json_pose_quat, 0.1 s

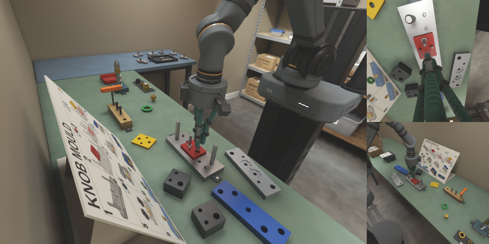R 505 -13 900, 0 0 -100, -87 -49 0, 8. Base. Camera 833 315 1266, -52 -66 -55, -81 58 7
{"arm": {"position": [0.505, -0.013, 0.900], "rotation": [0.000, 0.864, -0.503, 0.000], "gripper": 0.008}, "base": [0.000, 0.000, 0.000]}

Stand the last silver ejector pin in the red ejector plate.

{"arm": {"position": [0.505, -0.013, 0.896], "rotation": [-0.001, 0.865, -0.503, 0.001], "gripper": 0.000}}
